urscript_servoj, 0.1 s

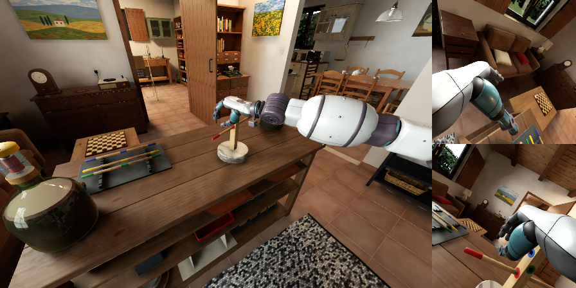R joints 104 77 -70 112 48 -22 40, 817 -347 230, 57 23 -79, 74 28 61, 22, tips 21 37 153, 34 79 155, 10 80 155. L joints 56 53 24 127 43 -105 112, 649 532 359, 78 -36 -51, -23 -92 31, 119, tips 21 14 152, 30 -130 154, 6 -130 154. Torso joints 334. Base. Camera 244 -39 524, 75 -37 -55, -44 -90 0
servoj([1.8074, 1.3363, -1.2232, 1.9545, 0.8456, -0.3806, 0.6904]) # right
rq_move(207) # right
set_thumb([0.021, 0.037, 0.153]) # right
set_index([0.034, 0.079, 0.155]) # right
set_middle([0.010, 0.080, 0.155]) # right
servoj([0.9711, 0.9295, 0.4232, 2.2244, 0.7555, -1.8257, 1.9504]) # left
rq_move(0) # left
set_thumb([0.021, 0.014, 0.152]) # left
set_index([0.030, -0.130, 0.154]) # left
set_middle([0.006, -0.130, 0.154]) # left
set_torso([0.334])
set_base([0.000, 0.000, 0.0000])

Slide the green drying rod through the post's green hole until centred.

servoj([1.7713, 1.2200, -1.1544, 1.9530, 0.6811, -0.5130, 0.8294]) # right
rq_move(208) # right
set_middle([0.010, 0.079, 0.155]) # right
servoj([0.9704, 0.9289, 0.4252, 2.2250, 0.7567, -1.8256, 1.9496]) # left
set_base([0.000, 0.000, -0.0002])
